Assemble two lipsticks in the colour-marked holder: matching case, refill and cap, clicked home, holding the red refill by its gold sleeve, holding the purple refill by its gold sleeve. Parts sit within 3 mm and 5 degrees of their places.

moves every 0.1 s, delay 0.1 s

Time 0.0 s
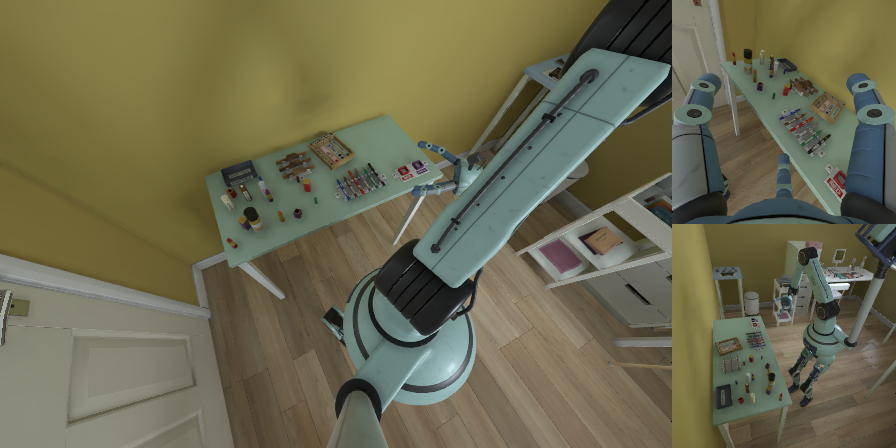C561 R558621356406525525532528590142t500418647i571541647m429541647e582527322

hold
B501502500
B504509500
B508517500
B512524500
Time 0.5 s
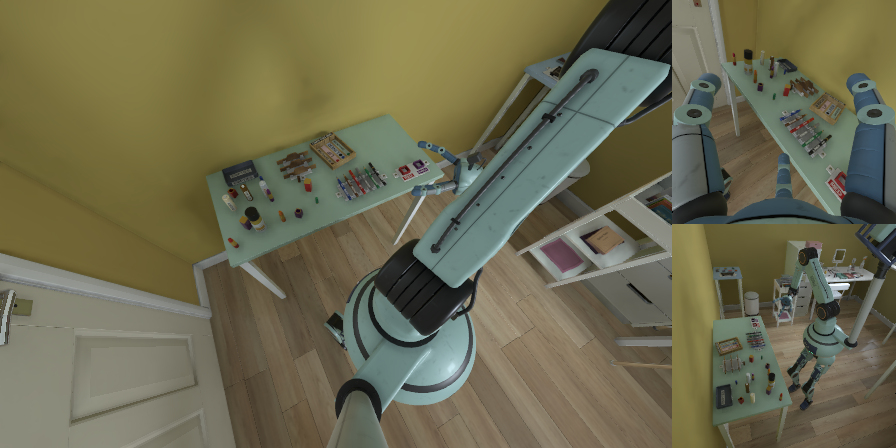C561 R558621356406524525532528590142t500418647i571541647m429541647e583527323

B514529500
B514530500
B513528500
B512524499
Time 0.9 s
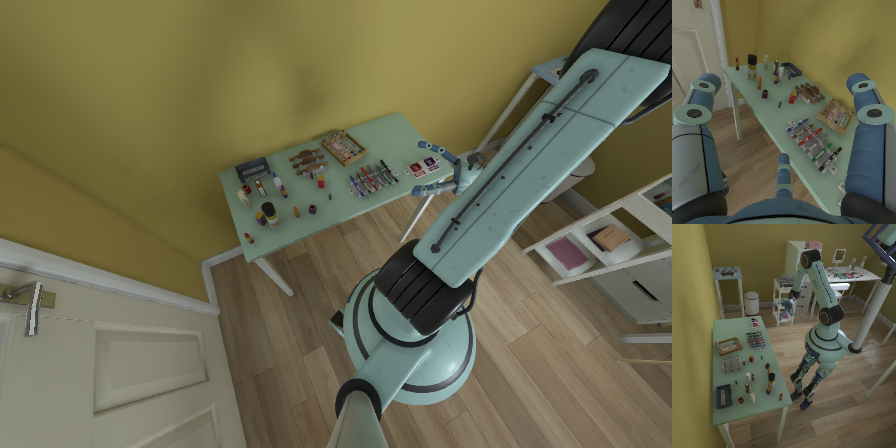C561 R558621356406525525532528590142t500418647i571541647m429541647e582527323

B508516499
B504508500
hold
hold
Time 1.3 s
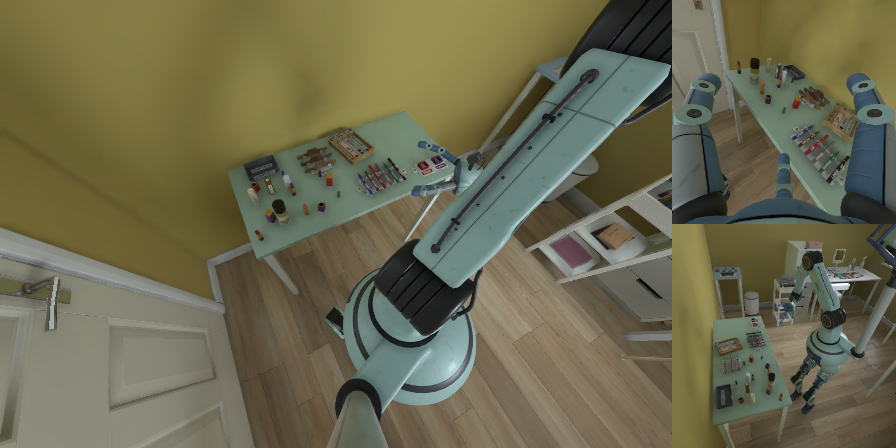C561 R558621356406525525532528590142t500418647i571541647m429541647e582527322

hold
hold
hold
hold
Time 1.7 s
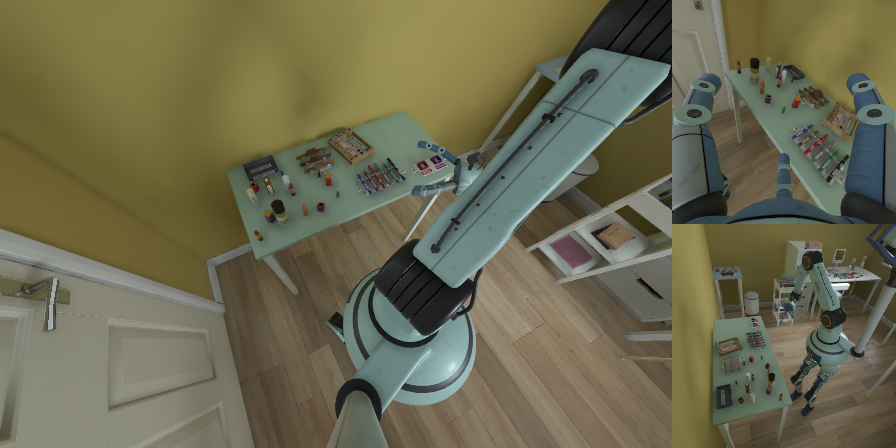C561 R558621356406525525532528590142t500418647i571541647m429541647e582527322

R494501502498497498500t500502500i498499500m502499500
R487501504497494496500t500512500i490494500m510494500
R479501506495491494500i490494500m510494500
R474502507494489493500t500510499i491495499m509495499
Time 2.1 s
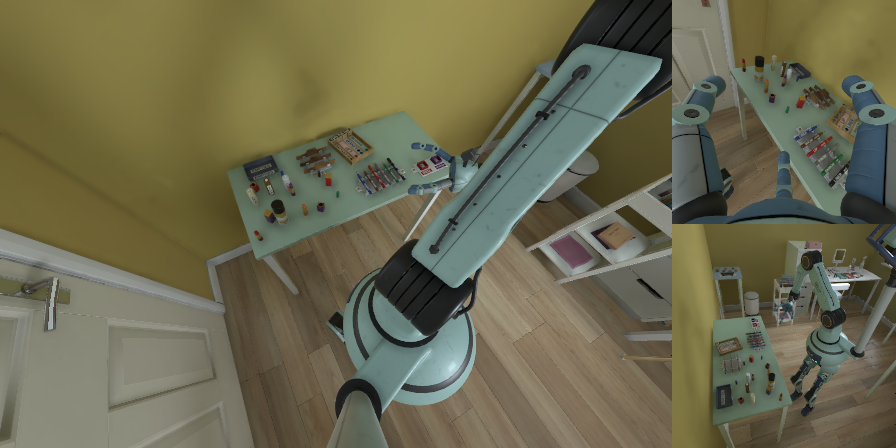C561 R551622358406532514525532592124t500430647i561535647m439535647e577526325

R470503508494487491500t500506499i491495499m509495499
R467502509494486489500t500505500i490495500m510495500
R465502509494486488500t500505500i489494500m511494500
R464503509495486488500t500507500i489494500m511494500
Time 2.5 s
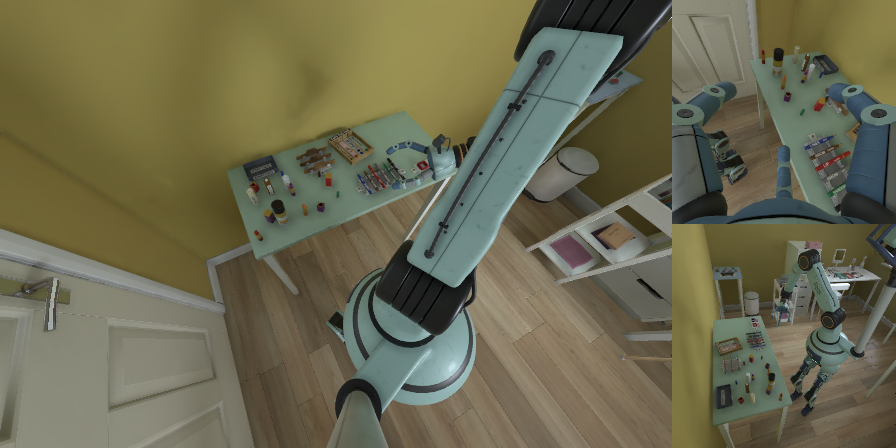C561 R539623360411545494512536592105t500436647i551529647m449529647e562522328

R464503510496487488500t500508500i490494500m510494500
R464503509497487487500t500509500i490494500m510494500
R462503509498486487500t500509500i490494500m510494500
R461503510499486487500t500509500i490494500m510494500
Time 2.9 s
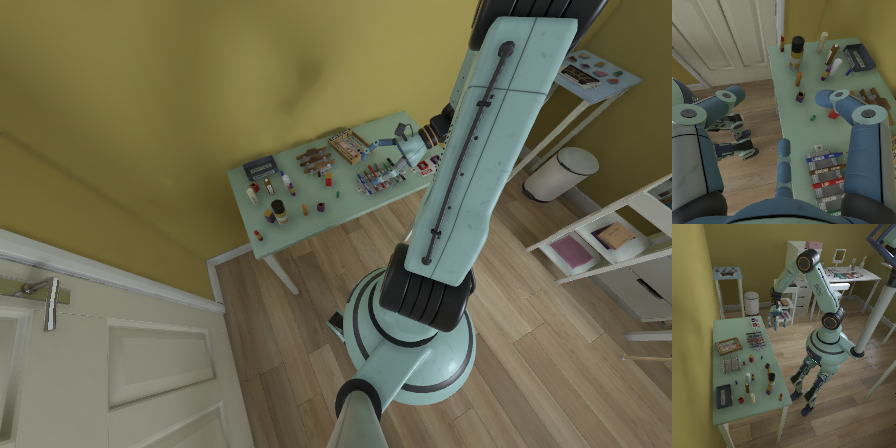C561 R523625364425561474500540592078t500447646i538522647m462522647e547519330

R461503510501487486500t500508500i490494500m510494500
R461503509502487486500t500512500i490494500m510494500
R459503509504487487500t500512500i496497500m504497500
R458504510505487487500t500512500i496497500m504497500
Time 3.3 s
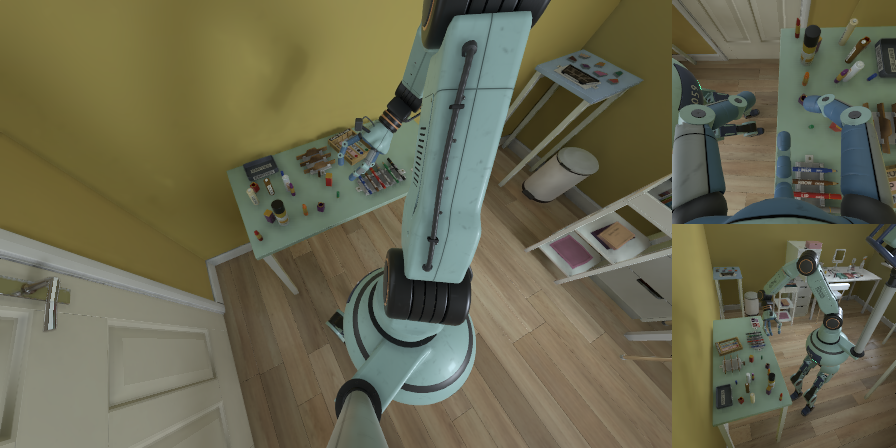C561 R506627367446575462489538592053t500460647i527516647m473516647e533518329

R458503510506488487500t500511500
R459503509507488488500t500507498i488493496m512493496
R458504509509488489500t500504500i499500500m501500500
R456504509511488490500t500509497i490494496m510494496
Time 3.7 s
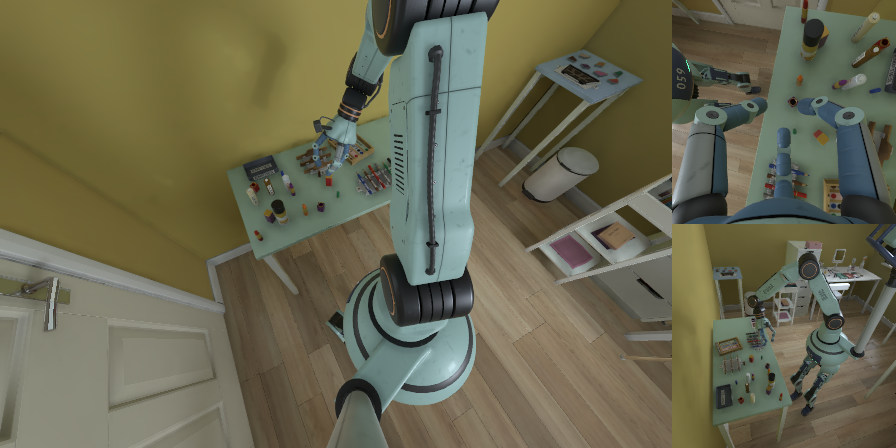C561 R486629372471589464477530593036t500471646i521512645m479512645e520519328

R456504509512488491500t500517494i481490491m519490491
R456504509512488492500t500498501i504503501m496503501
R456504509513488493500
R456505509514488495500
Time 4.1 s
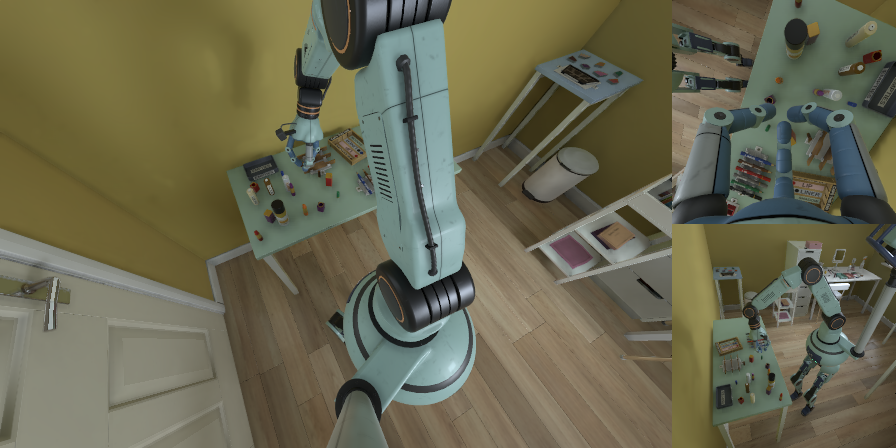C561 R469631375486596475464518591030t500475645i519511644m481511644e508521326

R457505509515488497500t500497501i506503502m494503502
R457504509516489499500
R457504508516489500500
R457505508515489502500
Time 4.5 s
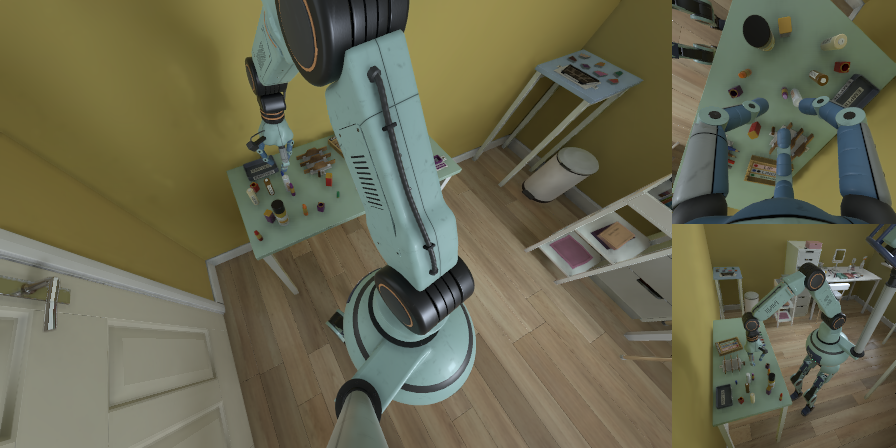C561 R450633379492600496448499586040t500471646i524514646m476514646e499523323

R457505508515489504500
R459504508515489505500
R462505508514489506500
R466505507512490506500
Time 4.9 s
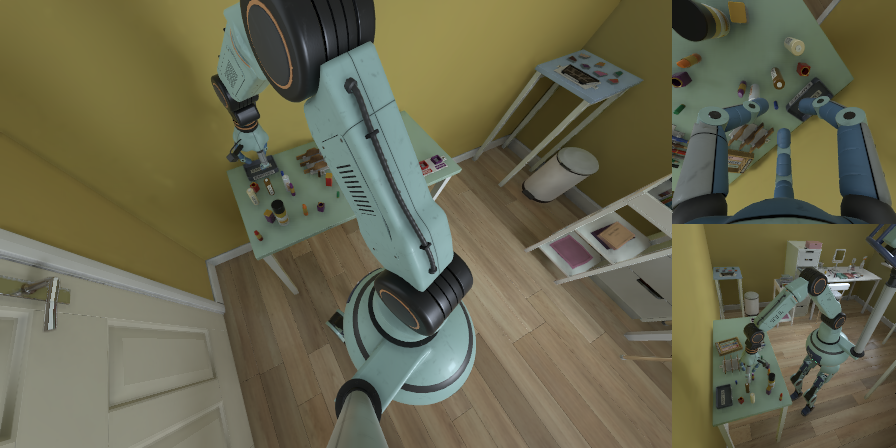C561 R432636383484598516436478573040t500471646i524514646m476514646e492526321

R474503506509493506500
R482502504506495505500
R490501503504497503500
R495501501
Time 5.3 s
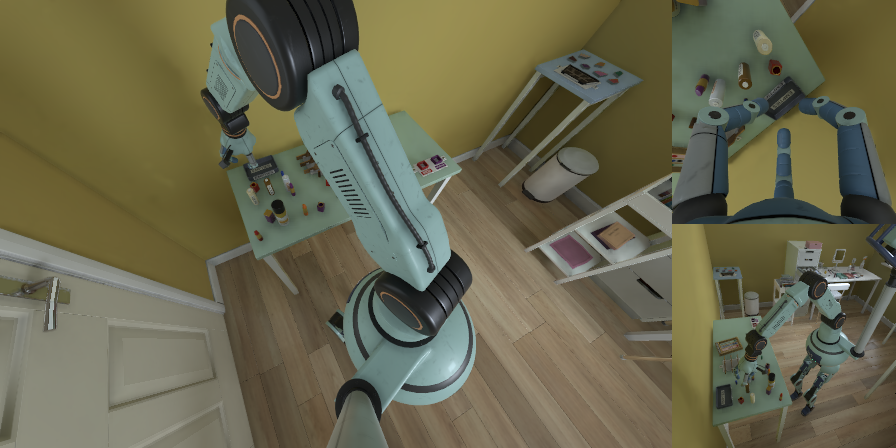C561 R423636385476594524432467565040t500471646i524514646m476514646e489528321

hold
R500500500
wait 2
R498509502498500498500
R495520505495500495500
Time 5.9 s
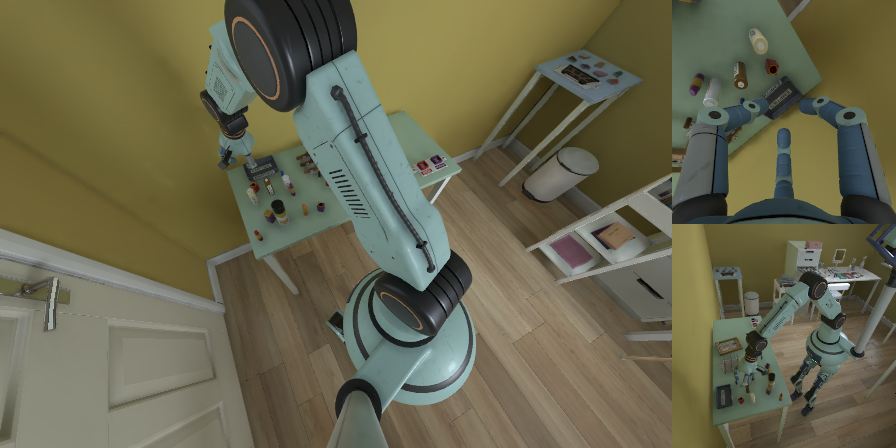C561 R422637385476594524432467565040t500471646i524514646m476514646e488529322

R491532508492500492500
R489539509490501491500
R491540507489501490500
R494536505490501490500
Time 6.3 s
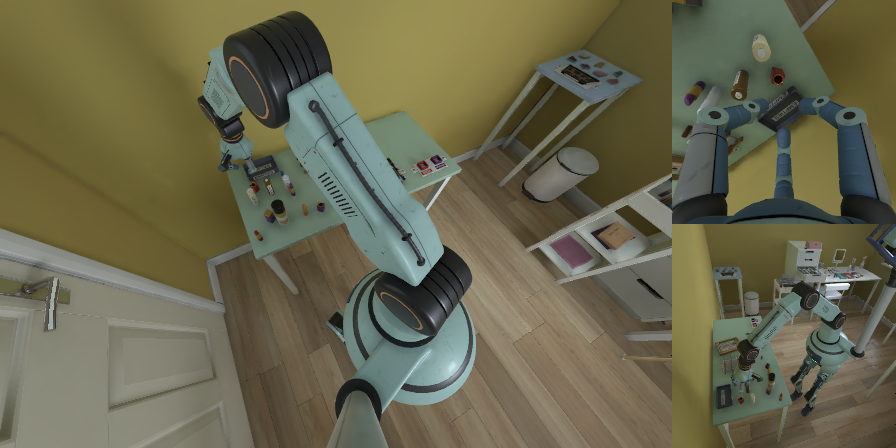C561 R418653388490599509429487569040t500471646i524514646m476514646e479546331

R497530503492501492500
R499523501495501495500
R500516501497500497500
R500510501
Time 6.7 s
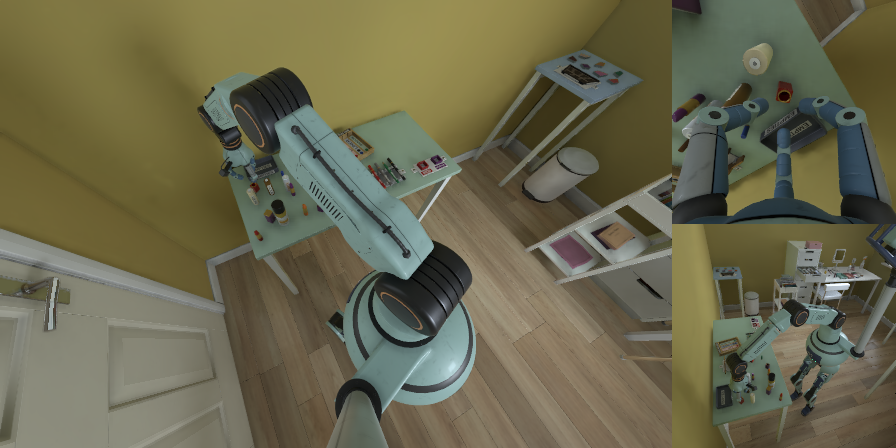C561 R418663389499600501429499570040t500471646i524514646m476514646e474560335

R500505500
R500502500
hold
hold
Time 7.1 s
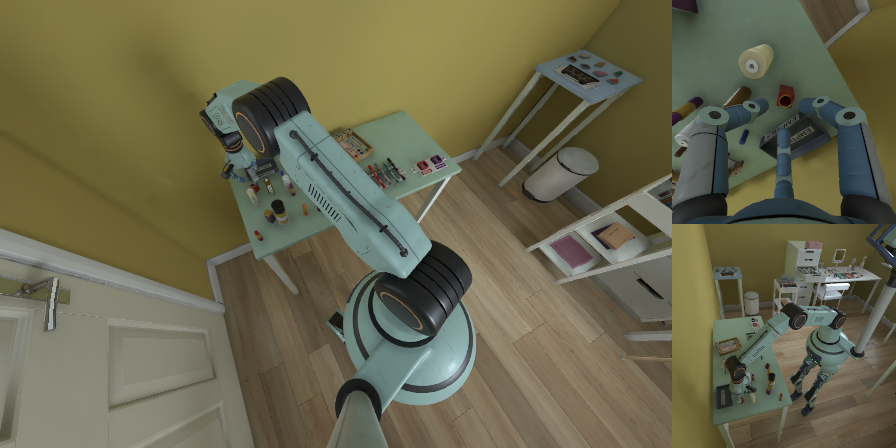C561 R418665389500600500429500570040t500471646i524514646m476514646e474561336

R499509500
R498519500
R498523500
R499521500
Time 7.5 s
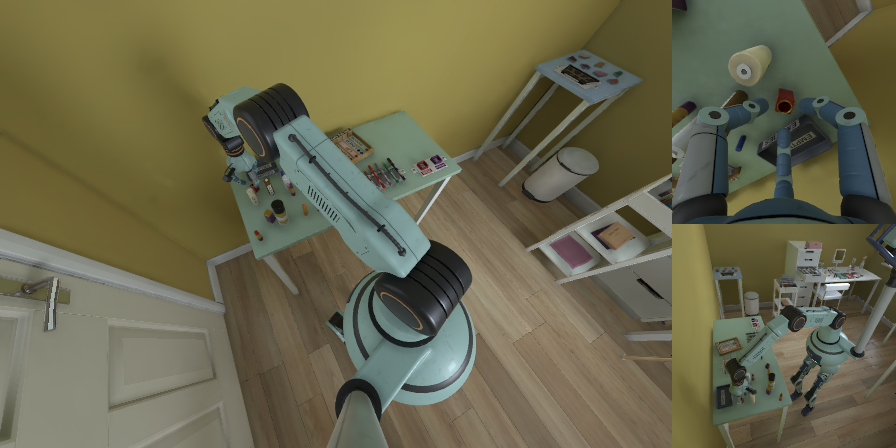C561 R417673389500600500429500570040t500471646i524514646m476514646e473566337

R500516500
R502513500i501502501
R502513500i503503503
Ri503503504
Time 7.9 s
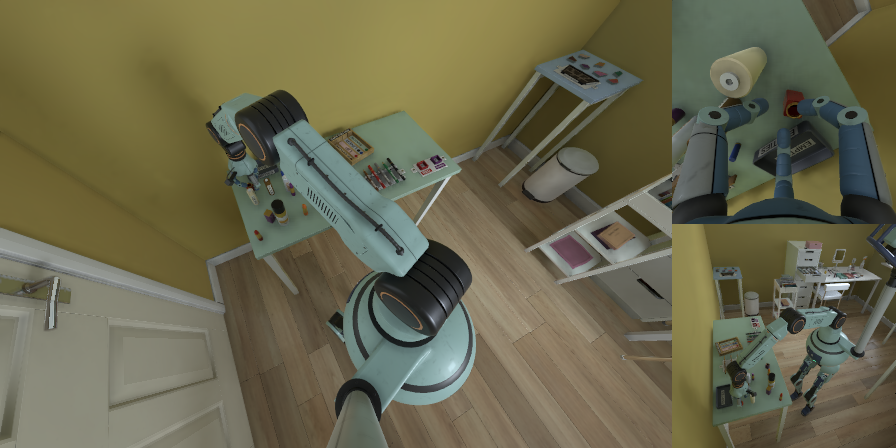C561 R416674389498600500429498570039t500471646i523512643m476514646e472567338

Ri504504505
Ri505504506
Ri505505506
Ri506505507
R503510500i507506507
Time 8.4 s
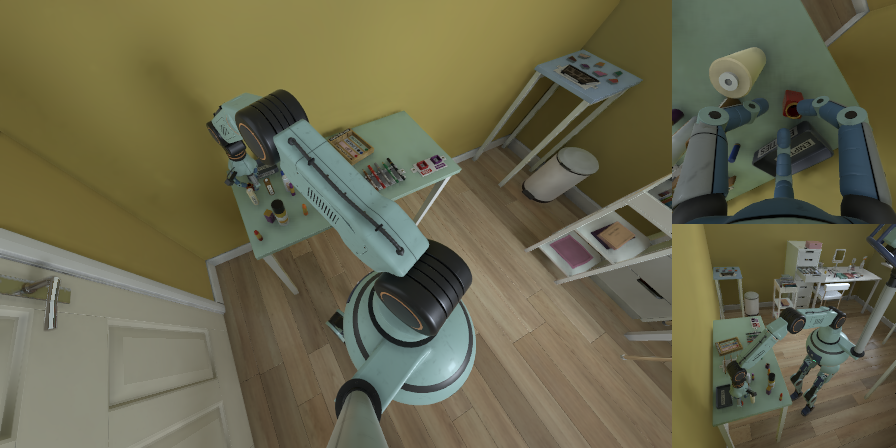C561 R416674389497600500429498570039t500471646i523512644m476514646e472567338

R503503500
R502496500499499497500i505505504
R498493500500495497500t500505499i496498499m506496498
R493491499501492498500t500511497i486492493m513493495
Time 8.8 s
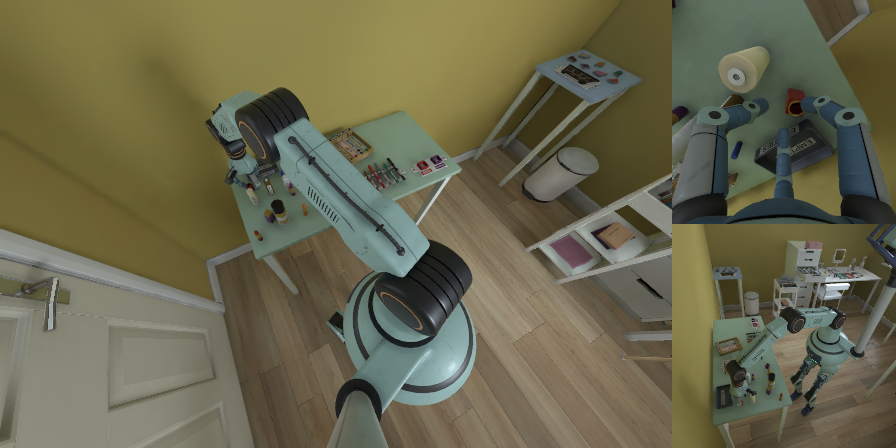C561 R417672389499600500426500568040t500473646i525515648m477513646e473566337

R492493498500491499500t500513495i482489491m516491493
R493498499500492500500t500496501i503502501m495503502
R495501500500494500500
R497501500500496500500
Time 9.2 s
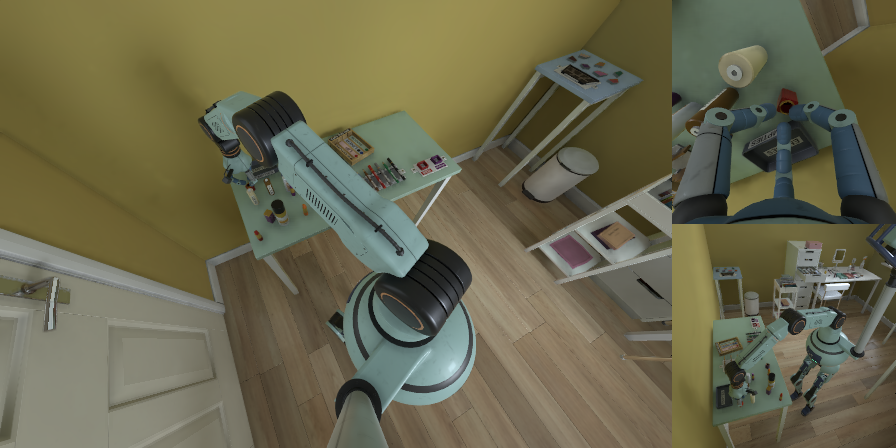C561 R414671388500600500418500558033t500474646i520512646m479512646e471568336

R498500500500498500500
R499499500500499500500
R500500500
hold
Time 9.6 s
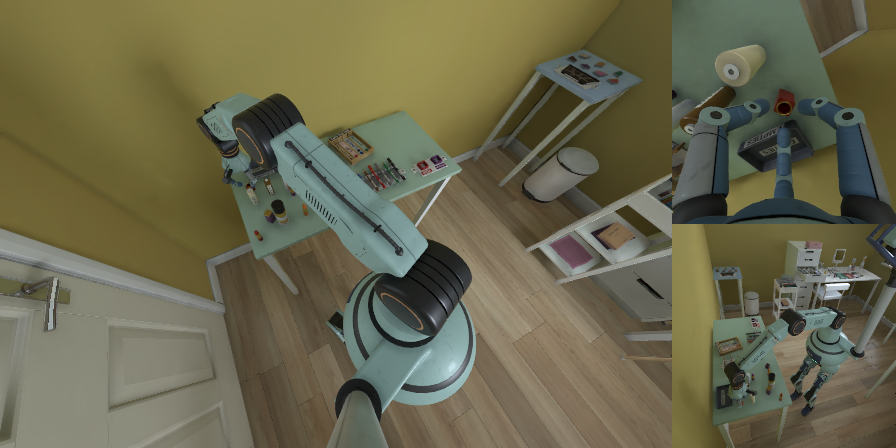C561 R413670388500600500418500557038t500473646i523514646m477514646e471568336

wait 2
R500508500
R500516500
R500517500
R500511500
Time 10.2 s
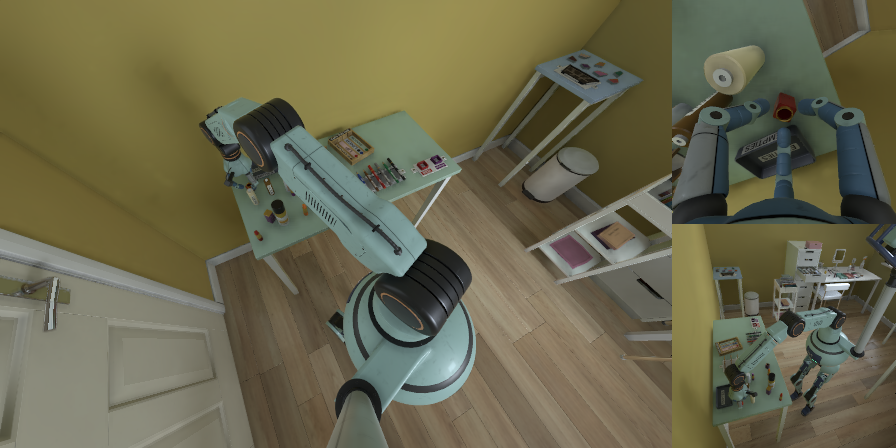C561 R413676388500600500418500557038t500473646i523514646m477514646e470572337

R500506500
hold
R500501500
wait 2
Rt500504500i497497500m504498500
hold
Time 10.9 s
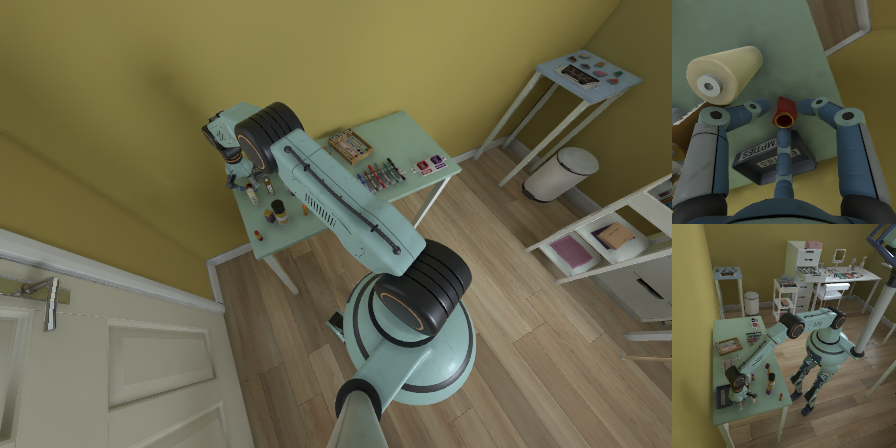C561 R413677388500600500418500557038t500473646i523514646m477514646e470573337

Rt500504500i496498500m504498500
Rt500504500i496498500m504498500
Rt500504500i496498500m504498500
Rt500504500i496498500m504498500
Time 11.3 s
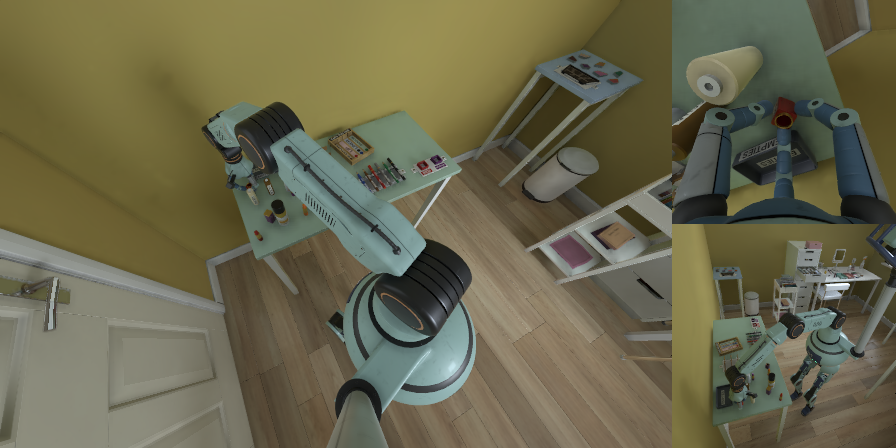C561 R413677388500600500418500557026t500479646i518510647m482511647e470573337

Rt500504500i501500500m499500500
Rt500502499i495497498m505497498
R500501500t500509496i486492493m514492493
Rt500514492i478488487m523487487
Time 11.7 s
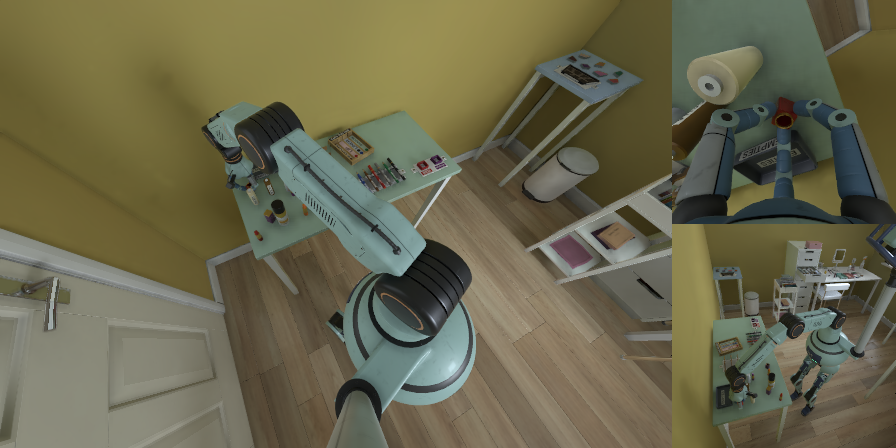C561 R413677388500600500418500557022t500482646i517509646m482509646e470573337

Rt500514493m522489488
Ri479491488m522490487
Rm522489487
Rt500513493i478491488
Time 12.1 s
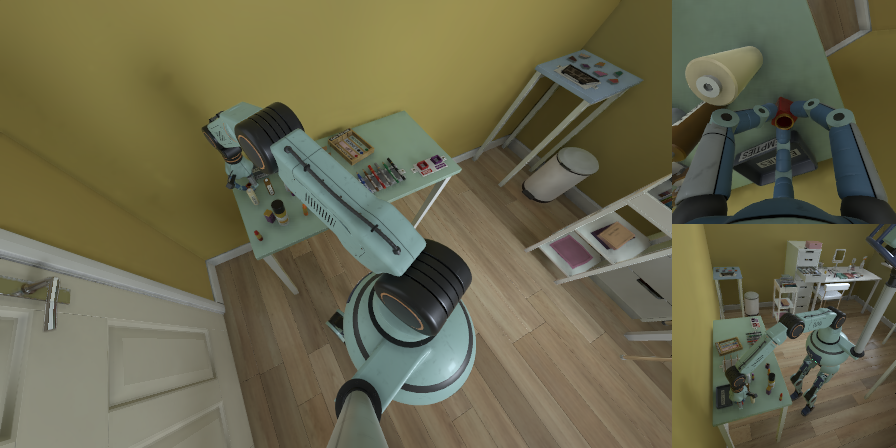C561 R413677388500600500418500557020t500483645i516507646m483509646e470573337

Rm523489486
R500494500t500514493i477491487m524488486
R500485500m524488485
R502474500t500514493i476491486m525488485
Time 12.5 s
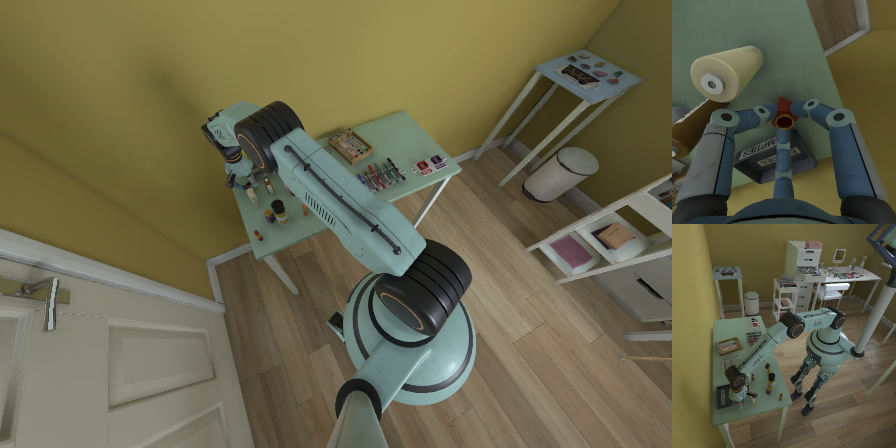C561 R413673388500600500418500557020t500484645i516508646m483509646e470571337

R505464500501501501500
R512457501503501502500
R522456503504501504500
R534462504506502506500
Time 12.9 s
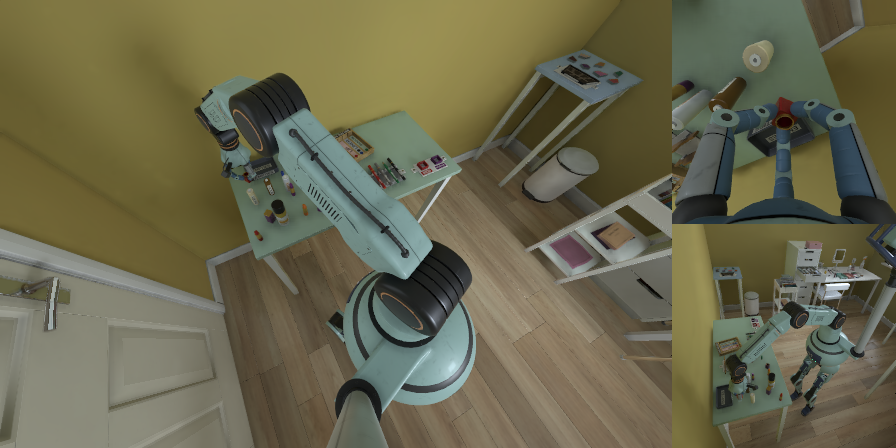C561 R418657389496600504418495558020t500484645i516508646m483509646e477553334

R544474505508504507500
R551486506508505507500
R554494507508505506500i475492486m526489484
R555499508508505505500
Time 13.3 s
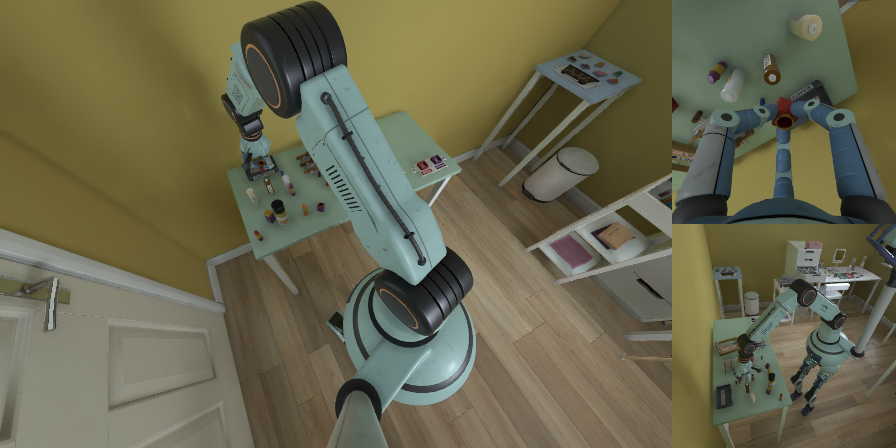C561 R442649393485597519425477562020t500484645i516508646m483509646e491533329

R554501508506505503500
R553501508504506501500
R554500508503506499500
R554500508501506499500
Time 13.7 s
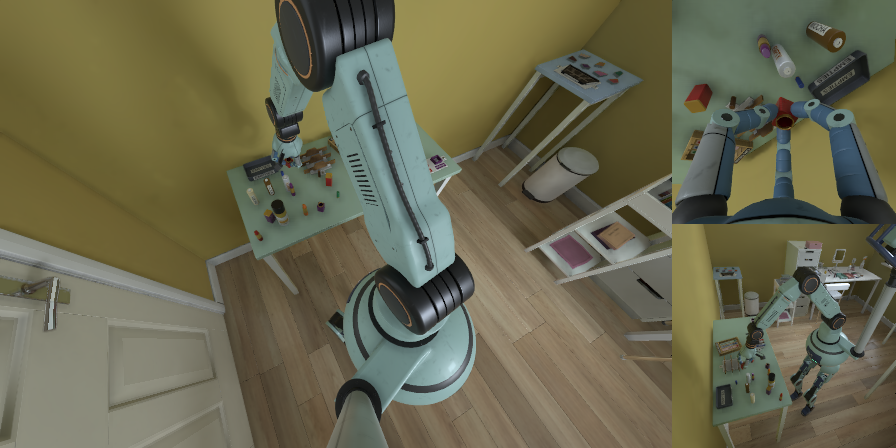C561 R466649397485595526431471566020t500484645i516508646m483509646e502526329

R553500508500506498500
R554500508500506498500
R553501508500506498500
R554500509500507498500
